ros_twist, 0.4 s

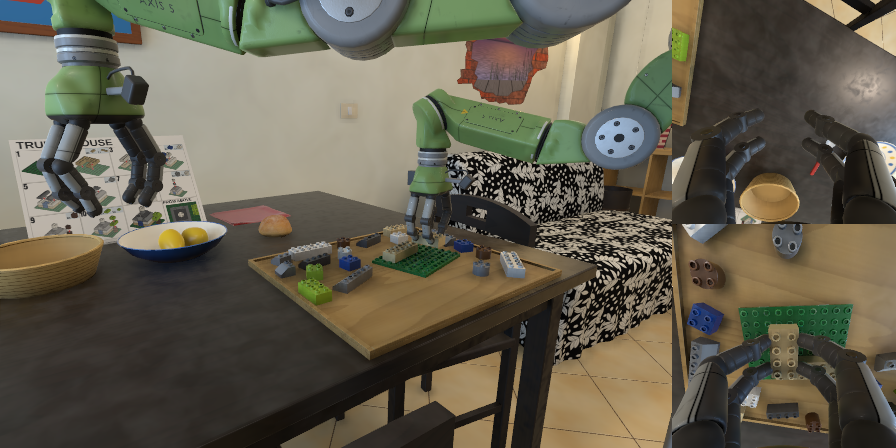R 416 -69 65, 0 0 -100, -26 97 0, 24, tips 19 -20 145, 18 21 146, -18 20 146, -18 -20 145. L 399 511 214, 0 0 -100, -39 92 0, 44, tips 18 30 147, 18 -30 146, -18 -30 146, -18 30 146. Base. Camera -137 541 303, 80 -54 -26, -56 -83 -1

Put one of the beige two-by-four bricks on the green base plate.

right_twist: {linear: {x: -0.005, y: 0.003, z: -0.022}, angular: {x: 0.01, y: 0.04, z: 0.06}}
right_gripper: {position: 0.009}
right_thumb: {thumb_x: 0.000, thumb_y: 0.000, thumb_z: 0.000}
right_index: {index_x: 0.000, index_y: 0.000, index_z: 0.000}
right_middle: {middle_x: 0.000, middle_y: 0.000, middle_z: 0.000}
right_ring: {ring_x: 0.000, ring_y: 0.000, ring_z: 0.000}
left_twist: {linear: {x: 0.000, y: 0.000, z: 0.000}, angular: {x: 0.00, y: 0.00, z: 0.00}}
left_gripper: {position: 0.045}
left_thumb: {thumb_x: 0.000, thumb_y: 0.000, thumb_z: 0.000}
left_index: {index_x: 0.000, index_y: 0.000, index_z: 0.000}
left_middle: {middle_x: 0.000, middle_y: 0.000, middle_z: 0.000}
left_ring: {ring_x: 0.000, ring_y: 0.000, ring_z: 0.000}
cmd_vel: {linear: {x: 0.000, y: 0.000}, angular: {z: 0.000}}
